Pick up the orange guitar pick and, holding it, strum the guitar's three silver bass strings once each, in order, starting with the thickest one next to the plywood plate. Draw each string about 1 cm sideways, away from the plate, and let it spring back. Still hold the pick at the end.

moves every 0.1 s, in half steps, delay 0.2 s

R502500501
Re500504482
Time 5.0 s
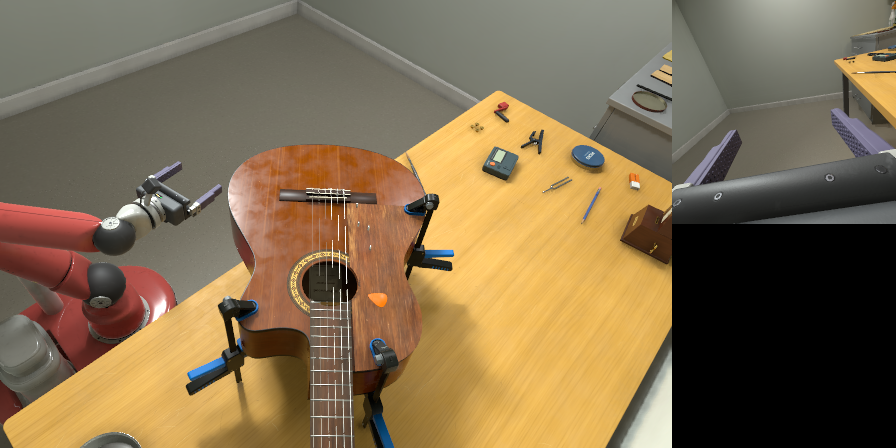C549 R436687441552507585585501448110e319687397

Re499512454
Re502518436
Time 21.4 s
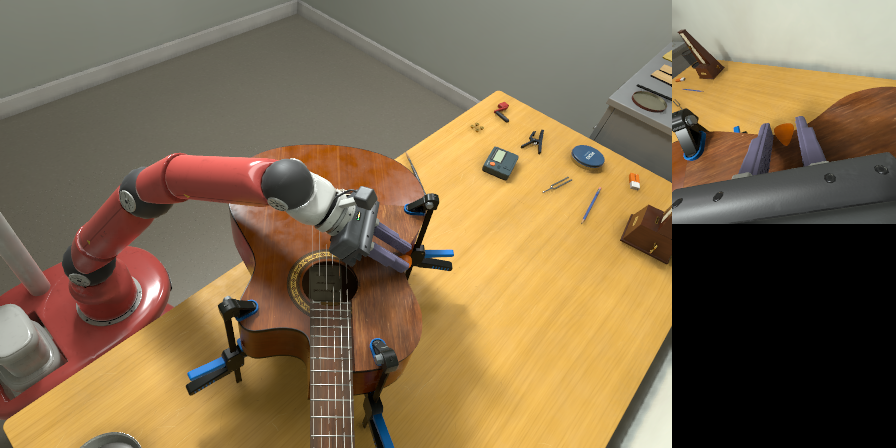C549 R542650365586549484481500402029e421664405

R505504496
R499502502
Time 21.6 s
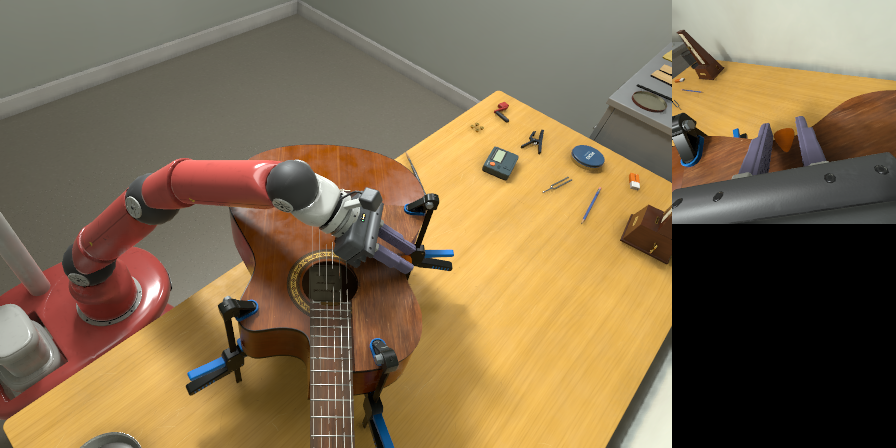C549 R544650364586549484481500402029e424666403

R497504501
hold
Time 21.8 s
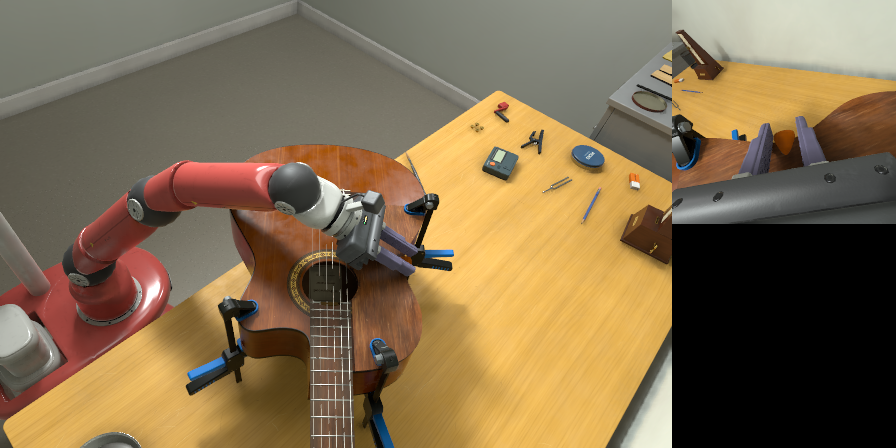C549 R544651364586549484481500402029e425667403

hold
hold
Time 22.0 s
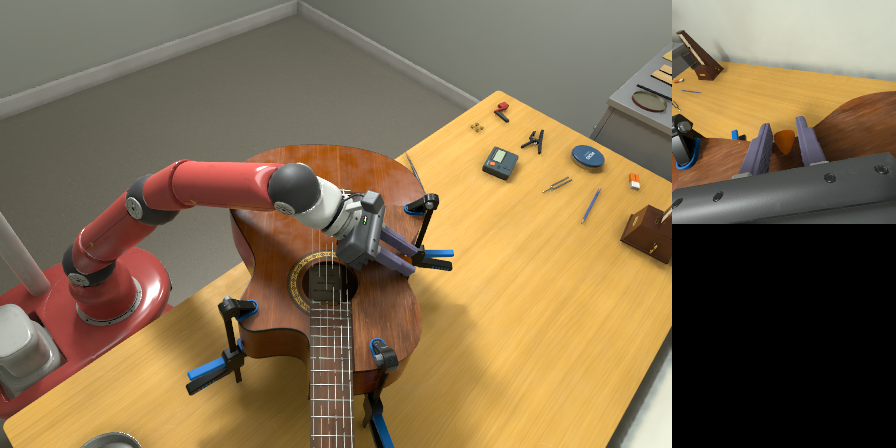C549 R544651364586548484481500402029e425667403

R497504501499500502497
hold
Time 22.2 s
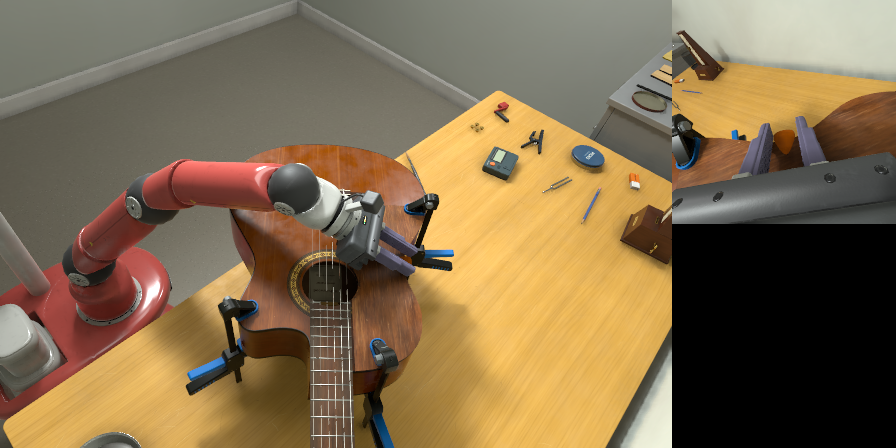C549 R544651364586548484481500402029e424666403

R498502504502500501497
hold
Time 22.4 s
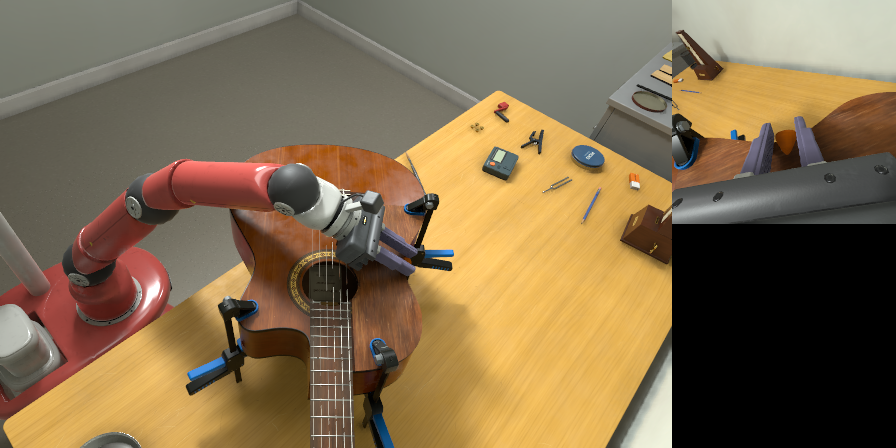C549 R544651363586548483481499402027e424666403

hold
hold
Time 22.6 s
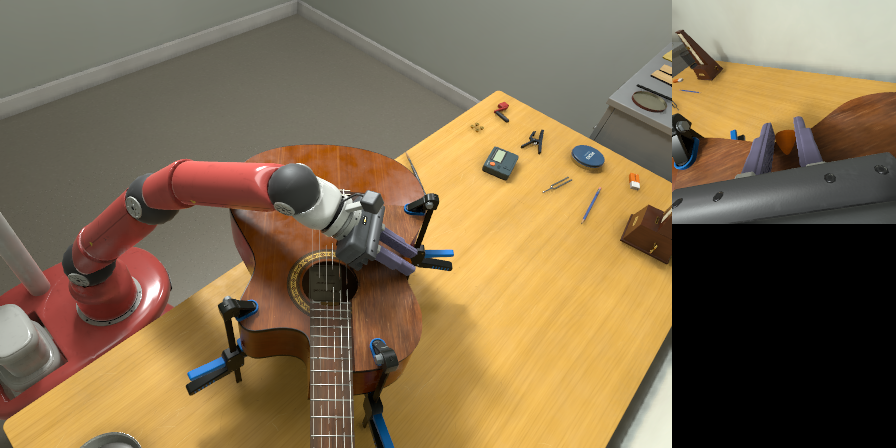C549 R544651363586548483481499402025e424666403

R495498502
R492494503
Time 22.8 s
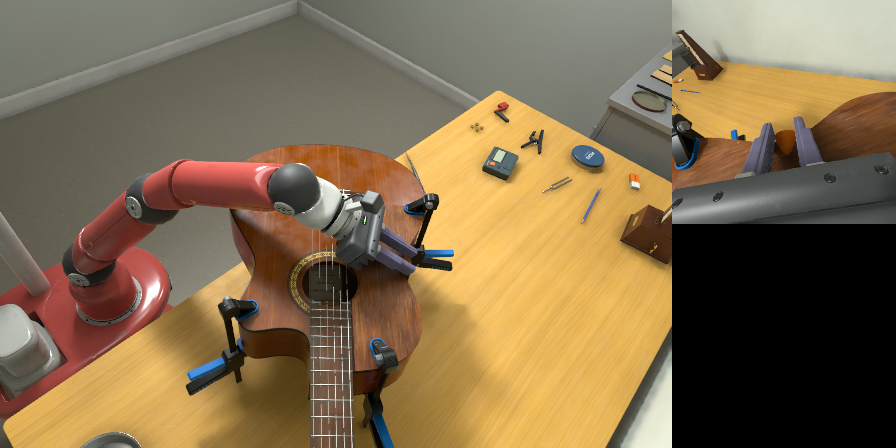C549 R544651364586548483481500402025e424666403

R482492504502496501500
R470488505500494500500
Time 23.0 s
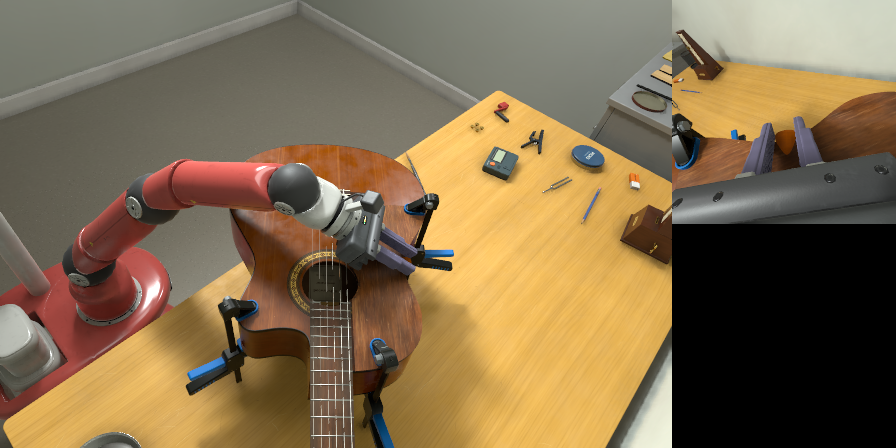C549 R544651364586549484481500402025e424666403

R460490495500490500500
R452494488501486503500
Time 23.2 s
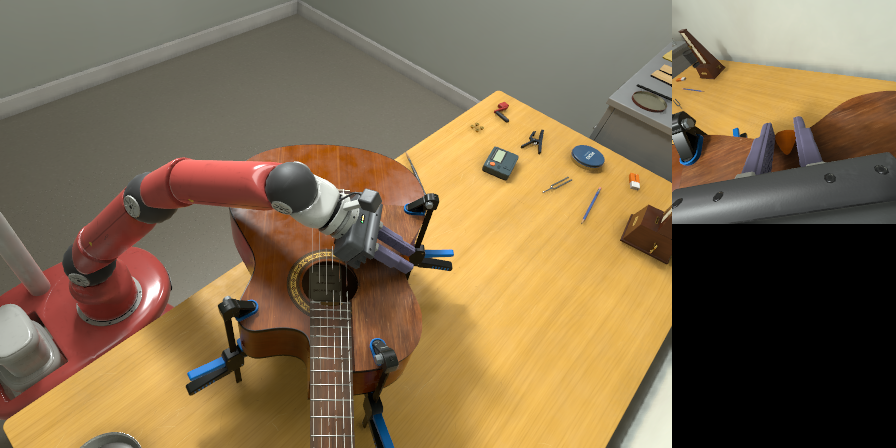C549 R543650364586549485483500401025e423666403

R451498481501484503500
R452502484500484500500
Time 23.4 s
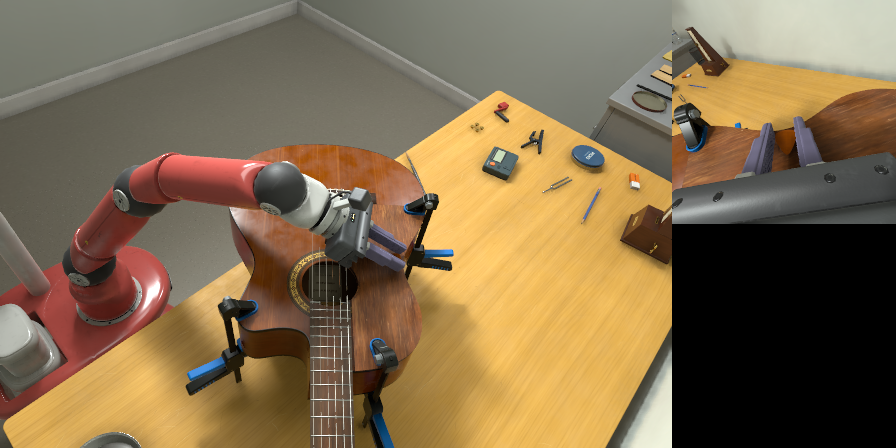C549 R538649364587549489487500401025e419663404

R453502491500484496500
R456504497500486496500
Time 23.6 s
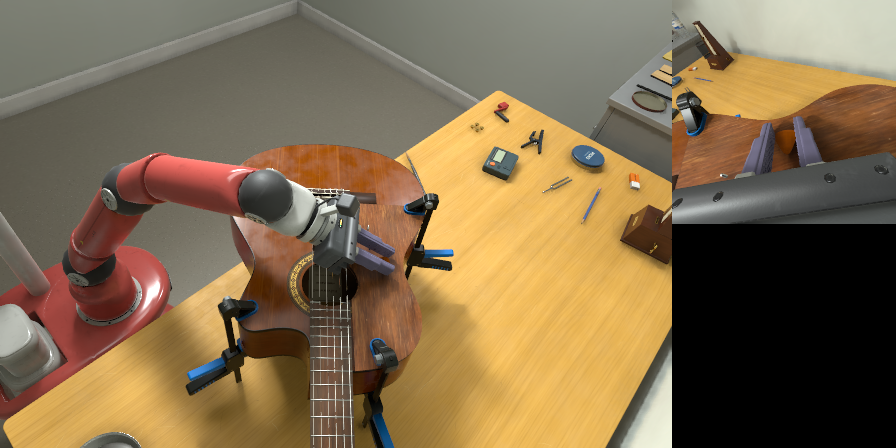C549 R533650362587549494493500400025e415660403

R465504507
R473502513
